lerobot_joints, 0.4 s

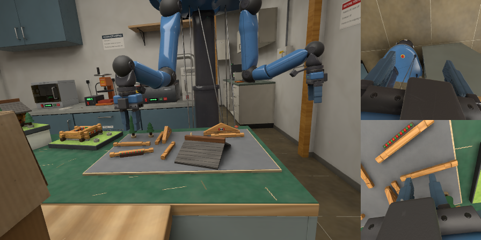R joints 30 13 93 0 -106 -9, 455 -433 89, 0 0 -100, -37 -93 0, 32. L joints 35 -5 118 0 -108 27, 352 406 110, 7 5 -100, 88 -47 4, 94. Torso joints 843. Base. Camera 1175 -316 271, -97 9 -23, 11 99 -7
{"right_j1.pos": 30.1, "right_j2.pos": 12.8, "right_j3.pos": 93.0, "right_j4.pos": 0.0, "right_j5.pos": -105.5, "right_j6.pos": -8.5, "right_grip.pos": 34, "left_j1.pos": 35.0, "left_j2.pos": -4.9, "left_j3.pos": 118.0, "left_j4.pos": 0.0, "left_j5.pos": -108.2, "left_j6.pos": 27.1, "left_grip.pos": 100, "t1.pos": 842.5, "forward.pos": 0.0, "left.pos": 0.0, "turn_left.pos": 0.0}

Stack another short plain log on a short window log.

{"right_j1.pos": 17.0, "right_j2.pos": 14.5, "right_j3.pos": 88.4, "right_j4.pos": 0.2, "right_j5.pos": -102.6, "right_j6.pos": 3.7, "right_grip.pos": 34, "left_j1.pos": 35.0, "left_j2.pos": -4.9, "left_j3.pos": 118.0, "left_j4.pos": 0.0, "left_j5.pos": -108.2, "left_j6.pos": 27.1, "left_grip.pos": 100, "t1.pos": 842.5, "forward.pos": 0.2, "left.pos": -0.1, "turn_left.pos": 0.0}
